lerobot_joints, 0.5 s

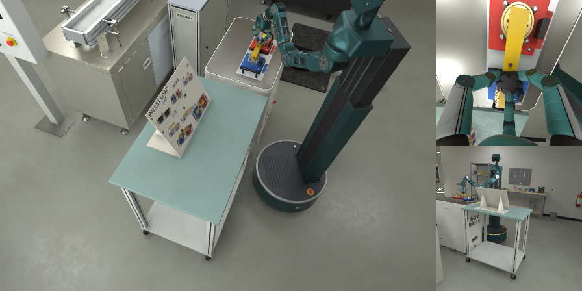R joints 76 48 86 16 -96 162, 245 -529 989, 0 0 -100, -64 77 0, 34, tips 0 -25 152, 22 13 152, -22 13 152. Torso joints 636. Base. Camera 781 945 2128, -12 -54 -83, -99 15 5
{"j1.pos": 75.8, "j2.pos": 47.5, "j3.pos": 85.6, "j4.pos": 16.3, "j5.pos": -95.8, "j6.pos": 161.5, "grip.pos": 23, "thumb_x.pos": 0.0, "thumb_y.pos": -25.3, "thumb_z.pos": 151.7, "index_x.pos": 21.8, "index_y.pos": 12.6, "index_z.pos": 152.1, "middle_x.pos": -21.9, "middle_y.pos": 12.7, "middle_z.pos": 151.6, "t1.pos": 635.8, "forward.pos": 0.0, "left.pos": 0.0, "turn_left.pos": 0.0}

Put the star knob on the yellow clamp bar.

{"j1.pos": 74.9, "j2.pos": 47.0, "j3.pos": 87.0, "j4.pos": 12.2, "j5.pos": -95.0, "j6.pos": 166.3, "grip.pos": 13, "thumb_x.pos": 0.0, "thumb_y.pos": -23.4, "thumb_z.pos": 151.2, "index_x.pos": 18.5, "index_y.pos": 10.7, "index_z.pos": 151.3, "middle_x.pos": -19.5, "middle_y.pos": 11.7, "middle_z.pos": 150.8, "t1.pos": 635.9, "forward.pos": 0.0, "left.pos": 0.0, "turn_left.pos": 0.0}
